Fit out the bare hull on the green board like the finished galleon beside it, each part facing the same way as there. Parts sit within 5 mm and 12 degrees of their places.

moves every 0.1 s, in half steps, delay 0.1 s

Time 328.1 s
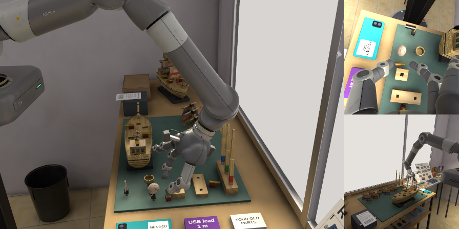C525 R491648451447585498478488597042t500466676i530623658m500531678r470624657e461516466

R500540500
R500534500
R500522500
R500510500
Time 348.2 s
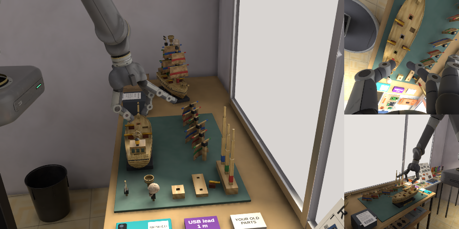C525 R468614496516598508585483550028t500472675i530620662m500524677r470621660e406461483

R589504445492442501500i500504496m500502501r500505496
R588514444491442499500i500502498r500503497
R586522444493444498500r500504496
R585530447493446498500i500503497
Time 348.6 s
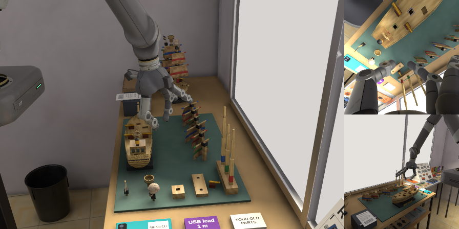C525 R487616485511599507555488583030t500472676i530622659m500525678r470623659e419466475

R585536447492446496500
R582542450494446496500
R578548451494448496500
R574556451494448494500
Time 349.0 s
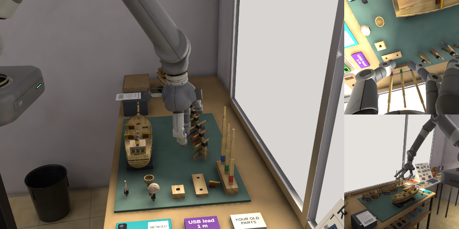C525 R505624473510599507516492598030t500472676i530622659m500525678r470625657e435477465

R569562455495448493500
R559568462495452493500
R549574470497456492500e546568467
R530564483498466494500e534556475
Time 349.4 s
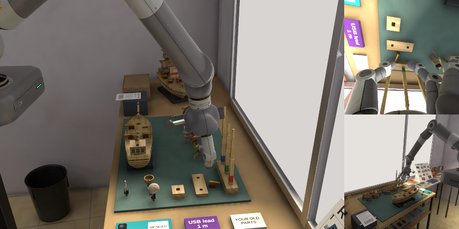C525 R520638464510599507478495597030t500472676i530622659m500525678r470625657e448492455

R512546492498478494500e520536484
R504524499499488496500
hold
hold
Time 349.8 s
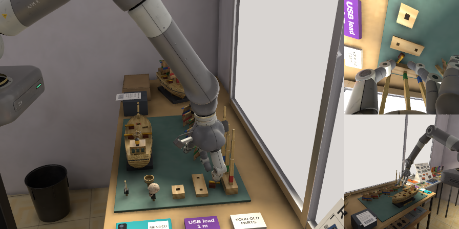C525 R523647462511599508463497593030t500472676i530622659m500525678r470625657e454501451

hold
hold
hold
hold
R500504500500506500500
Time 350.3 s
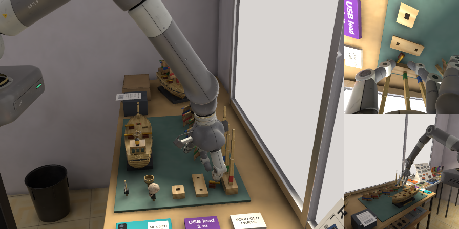C525 R523647462512599508463497593030t500472676i530622659m500525678r470625657e454501451

R502508499502510499500
R504512501502514499500
R504518501502518499500
R504528501
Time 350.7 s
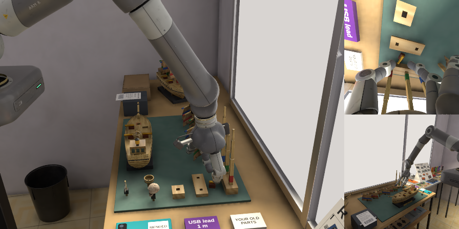C525 R523649462513599508472496596030t500472676i530622659m500525678r470625657e454502452

R504538501500504500500
R502534499
R500524500
R500510500500500500500
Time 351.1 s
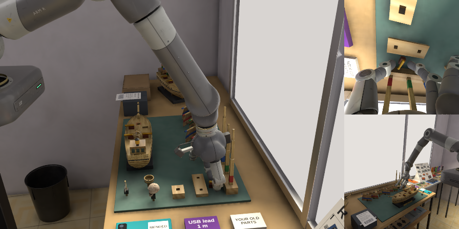C525 R524657462513599507475496597030t500472676i530622659m500525678r470625657e457508453

hold
hold
Rt500504500i500503498m500496500
Rt500505500m500495500
Rt500505500m500495500
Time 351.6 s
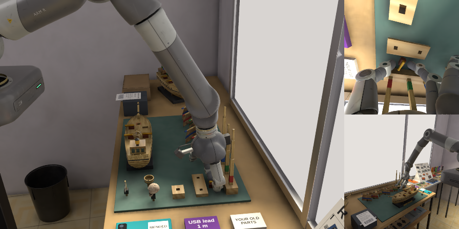C525 R524657462513599507475496597027t500473676i530623658m500524678r470625657e458508453

Rt500505500m500495500
Rt500505500m500495500
Rt500505500m500495500
Rt500505500m500495500
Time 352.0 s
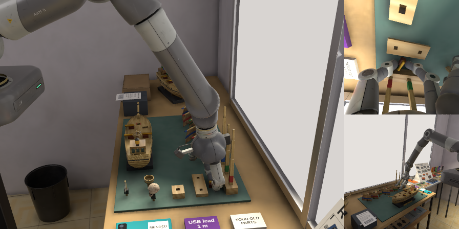C525 R524657462513599507475496597017t500478676i530624657m500519678r470625657e458508453

Rt500505500m500495500
Rt500503499i500499501m500495498r500499501
Rt500506497i500494505m500490495r500494505
Rt500509496i500493506m500485493r500493506
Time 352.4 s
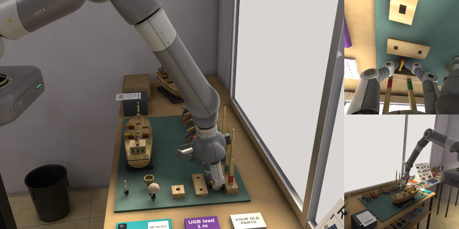C525 R524657462513599507475496597012t500481677i530624657m500516679r470625657e458508453

Ri500492506r500492506
Rt500510496i500492506r500492506
Ri500492506m500487495r500492506
Ri500492505r500492505
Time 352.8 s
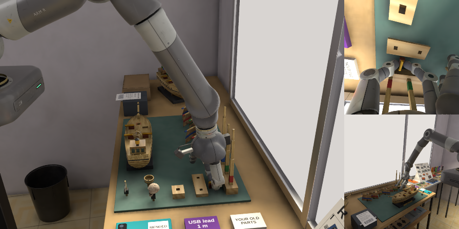C525 R524657463513599507475496597010t500481676i530616664m500515677r470616664e458509453

Ri500492505r500492505
Ri500492505r500492505
Ri500492505r500492505
Ri500492505r500492505
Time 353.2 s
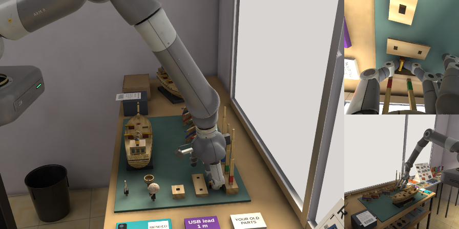C525 R524657463513599507475496597010t500481676i530606670m500515677r470606670e458509453

Ri500492504r500491504
hold
hold
Ri500497501r500498501
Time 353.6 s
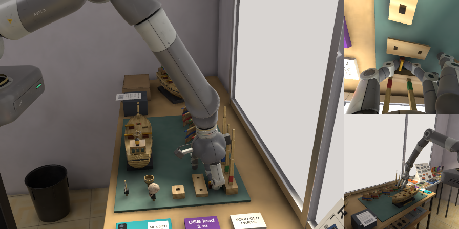C525 R524657463513599507475496597010t500481676i530597676m500515677r470595676e458509453

hold
hold
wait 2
R500486500
R498472501
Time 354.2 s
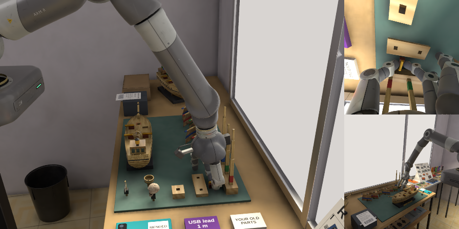C525 R524657462513599507475496597010t500481676i530594676m500515677r470594676e458509453

R492454503
R486442507
R470438523
R454440539
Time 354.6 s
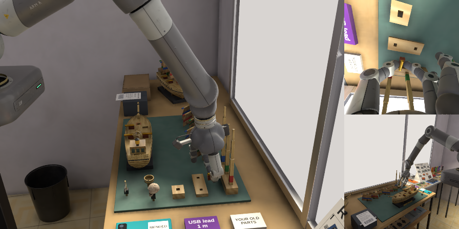C525 R522646464513599507475496597010t500481676i530594676m500515677r470594676e452497454

R446450557
R444460570
R447472578
R453480584
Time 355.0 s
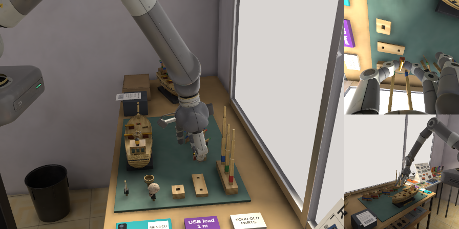C525 R510636477513599507475496597010t500481676i530594676m500515677r470594676e444486463

R457492589
R460500592
R464510591e487500570
R466522590
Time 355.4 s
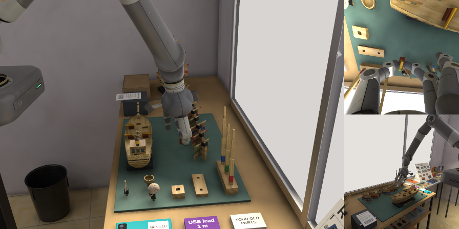C525 R500634497513599507475496597010t500481676i530594676m500515677r470594676e440483477

R469538585
R473550575
R479562554
R484568538
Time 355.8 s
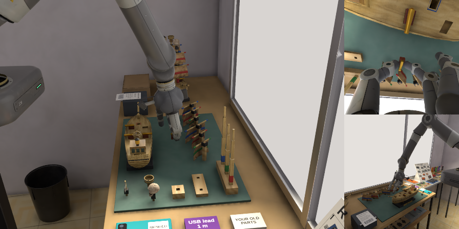C525 R494644514513599507475496597010t500481676i530594676m500515677r470594676e442490491

R492558520
R496542506
R498526501
R500518500
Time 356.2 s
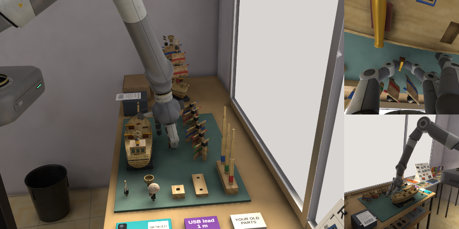C525 R492655518512599507475496597010t500481676i530594676m500515677r470594676e445498495

hold
hold
hold
hold
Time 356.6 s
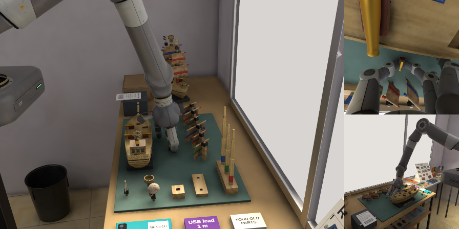C525 R492657518513599507475496597010t500481676i530594676m500515677r470594676e446499495

Rt500508497m500490497
Rt500503499m500497499
Rt500499500m500501500
Rt500498500m500502500
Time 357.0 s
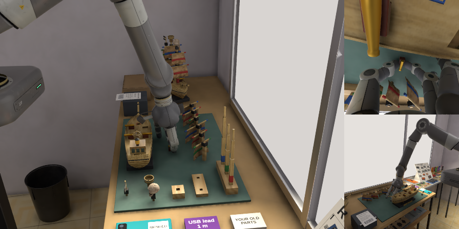C525 R492657518513599507475496597012t500481676i530594676m500516678r470594676e446499495

Rt500496500m500503499
Rt500495500m500504500
Rt500494500i500514493m500506500r500514493
Ri500517491r500517491
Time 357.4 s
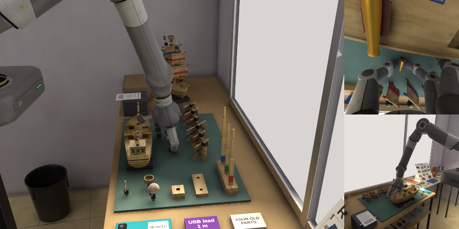C525 R492657518513599507475496597019t500477676i530594676m500519678r470594676e446499495

Ri500517490m500504500r500517490
Ri500516489r500516489
Ri500514490r500514490
Ri500511492r500511492
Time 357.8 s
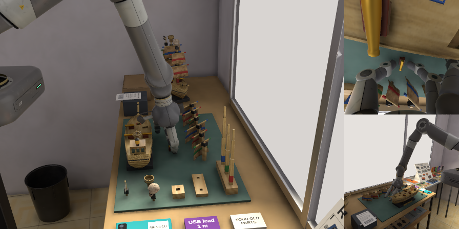C525 R492657518513599507475496597027t500474676i530619662m500524678r470619662e446499495

Rr500506495
Ri500502498
hold
R500498500i500502498r500502498
R500486500i500503497
R500474500t500504500i500503498m500497500r500502498
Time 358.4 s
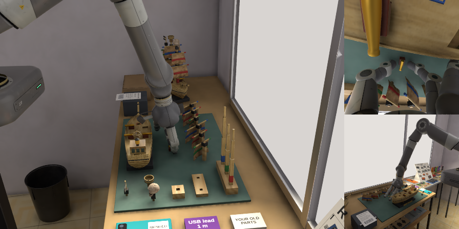C525 R492656518513599507475496597027t500474676i530622659m500524678r470623659e445498495

R500470500501502502500t500502499i500502498m500497499r500501499
R502474499500504506500t500505499i500499501m500492498r500499501
R506480498501506515500t500501500i500501499m500500501r500502498
R510482499504508522500t500503499i500499501m500496499r500502498
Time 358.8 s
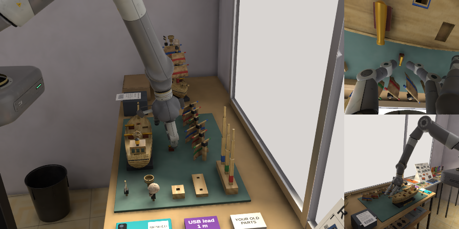C525 R492651518511599507477495597021t500476675i530624658m500521677r470622660e444495493

R515484499506510528500t500501501i500501499m500501502r500503497
R516484498506512530500t500502500i500501499m500496499r500502498e525524470
R516488498506512528500t500500501i500503497m500501501r500504497
R513492500507512525500r500505496
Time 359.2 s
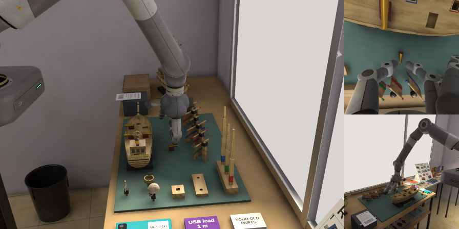C525 R494647518493599510485489598018t500478675i530622659m500519678r470621660e448497486

R508498499505510520500r500504497
R506502498505506513500i500504496
hold
R500500500501500502500
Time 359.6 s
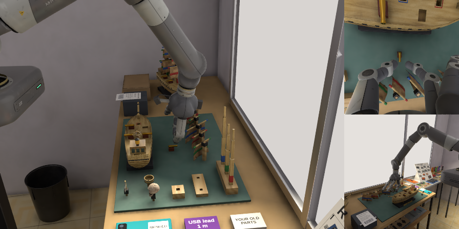C525 R496646518479596515495483598018t500478676i530622659m500520678r470624657e453504482

hold
hold
hold
hold
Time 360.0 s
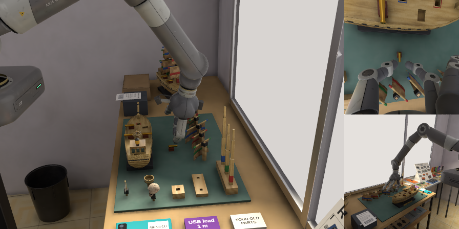C525 R496646518478596515494483598018t500478676i530622659m500520678r470625657e453504482

hold
R500512500500496500500
R500526500500494500500
R500536500500496500500
R501540502
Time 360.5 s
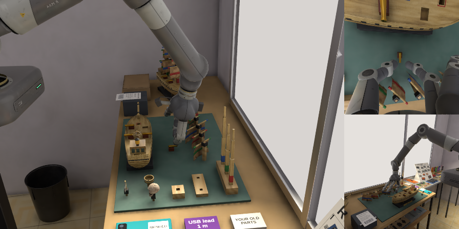C525 R496649518478596514492484598018t500478676i530622659m500520678r470625657e454506482

R501532502
R500522500
hold
R499502498
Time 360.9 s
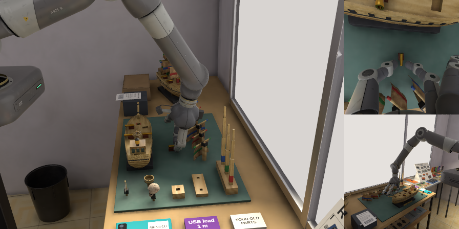C525 R496656518478596514492484598018t500478676i530622659m500520678r470625657e457512483

Rt500504500i500503497m500496500
R500500500t500505500m500495500
Rt500505500m500495500
Rt500505500i500503497m500495500
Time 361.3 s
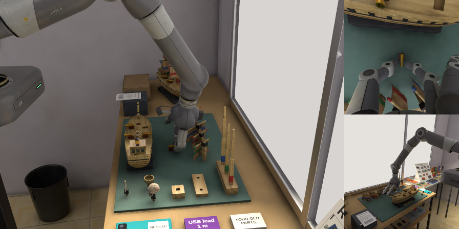C525 R496656518478596514492483598012t500481676i530621660m500516678r470625657e457512483

Rt500505500m500495500
R500500500t500505500m500495500
Rt500502499m500497499
Rt500505497i500502498m500491495r500496504
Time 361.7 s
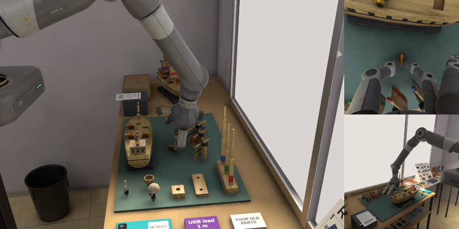C525 R497656518478596514492483598005t500485676i530621661m500513679r470625657e457512483

Rt500509495i500498502m500484492r500493506
Rt500511495i500494505m500483492r500493506
Ri500492506r500492506
Ri500492506r500492506
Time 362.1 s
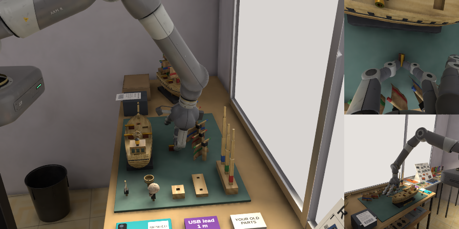C525 R496656518478596514492483598002t500486675i530618663m500511677r470619662e457512483

Ri500494504r500492506
Ri500495503r500492505
Ri500496503r500492505
Ri500495503r500492505
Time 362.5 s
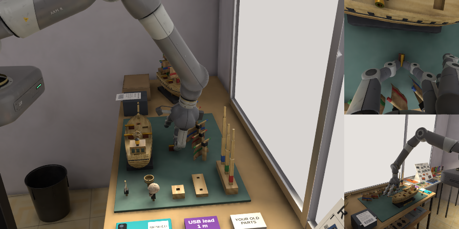C525 R496656518478596514492483598002t500486675i530608670m500511677r470609669e457512483

Rr500492505
Ri500499501r500493504
Ri500498501r500496502
hold
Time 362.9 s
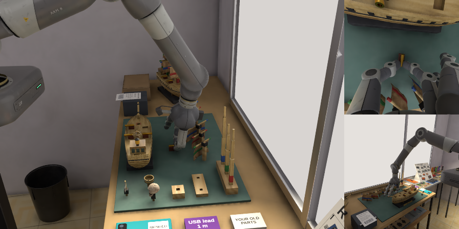C525 R496656518478596514492483598002t500486675i530605672m500511677r470601674e457512483

Ri500499500r500498500
Ri500499500
R500498500i500498501r500497501
R500488500i500496502r500497501
R500474500
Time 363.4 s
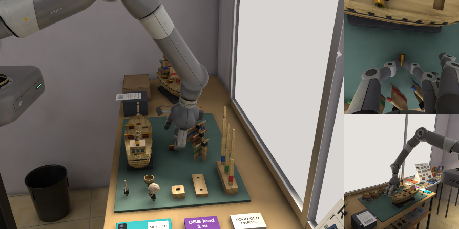C525 R497655518478596514492483598002t500486675i530601674m500511677r470596676e456511483

R496452501
R492434501499498498500i500497501
R478422504501498496500
R461422509500498494500
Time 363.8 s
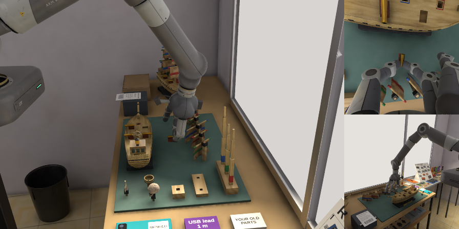C525 R494642518480597514490483598002t500486675i530597675m500511677r470594676e451499481

R441432514499496492500i500497501
R428448519500496489500
R424470518500496489500
R427486515501496491500
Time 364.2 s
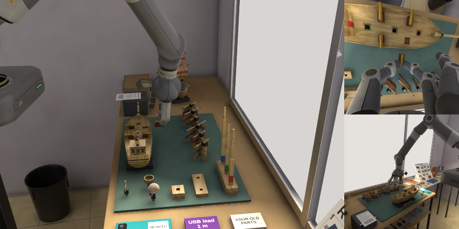C525 R482631521487598514487484598002t500486675i530595676m500511677r470594676e441486481

R447502512500496494500
R470512506501498496500
R488510502
Re497500510
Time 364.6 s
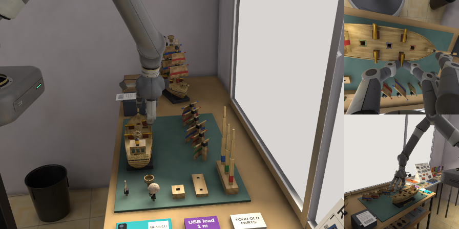C525 R472632524491599515484484597002t500486675i530595676m500511677r470594676e435480483

R500500500
hold
hold
hold
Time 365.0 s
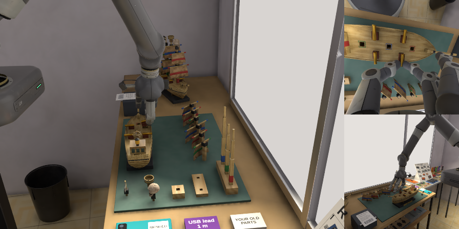C525 R472632524491599515484484597002t500486675i530595676m500511677r470594676e435480484

R500500500499500498500
hold
hold
hold
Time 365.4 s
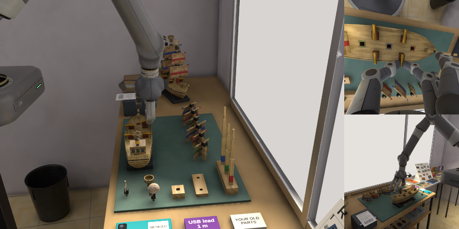C525 R472632524492599514484484597002t500486675i530595676m500511677r470594676e434480485

R503504501
R501510504
R501510502
R498506501
R498504501
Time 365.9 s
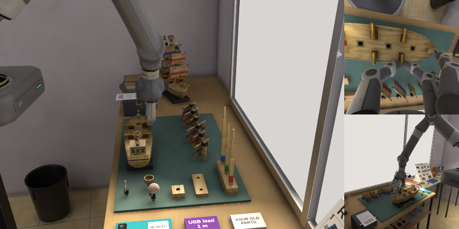C525 R472634524492599514484484597002t500486675i530595676m500511677r470594676e436481485

R496506501
hold
R500502500
hold
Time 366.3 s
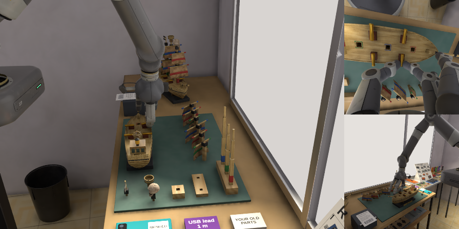C525 R472635524492599514484484597002t500486675i530595676m500511677r470594676e436482485

hold
R502500499t500508497m500488495
Rt500503499m500496498
R499500498t500499500m500501500
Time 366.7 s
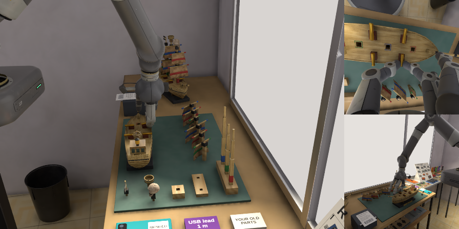C525 R472635524492599514484484597002t500486675i530595676m500512677r470594676e436482485

Rt500498500m500502500
R500500500t500496500m500503500
hold
Rt500497500
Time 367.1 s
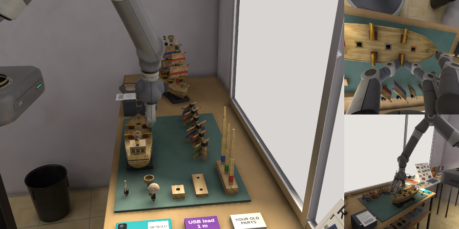C525 R472635524492599514484484597007t500484675i530595676m500514678r470594676e436482485

Ri500512494m500502500r500513494
Rt500498500i500520489m500502500r500520489
Ri500520488r500520489
Ri500516489r500516489
